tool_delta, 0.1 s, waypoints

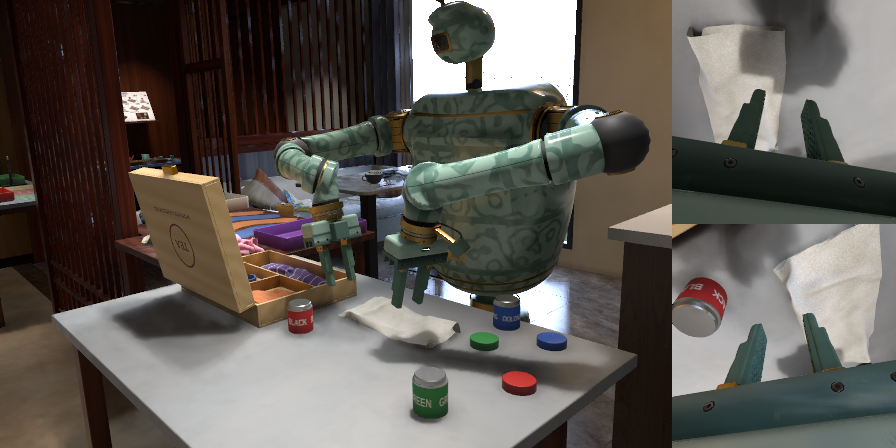R -6 343 1095, 15 97 -17, 86 -5 52, 37. L 113 347 963, -15 98 15, -86 -6 -51, 37. Base. Camera 437, -1 21 98, 100 5 0

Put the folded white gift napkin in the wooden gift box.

R494494493500505531504 L501481493496507530506 B500500500
